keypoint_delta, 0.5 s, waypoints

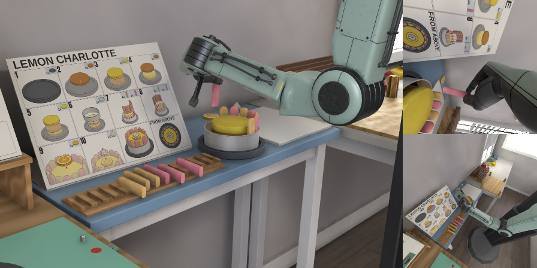R 40 303 1360, 55 46 69, -71 -18 68, 0, tips 20 44 148, 22 69 150, 8 54 76, -14 51 67. Base. Camera 486, 1 32 95, 100 -2 0

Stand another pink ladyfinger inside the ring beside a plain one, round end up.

R507542493496501503489498508t501508498i501493497m500499501r500499501 B500500500
